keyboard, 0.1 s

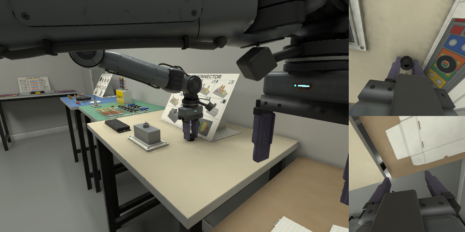R 160 126 204, 0 100 0, 50 0 -86, 94. L 63 260 681, 1 100 0, 79 -1 62, 34. Base. Camera 280, 0 25 97, 100 2 0

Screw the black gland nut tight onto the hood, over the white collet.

L> x34
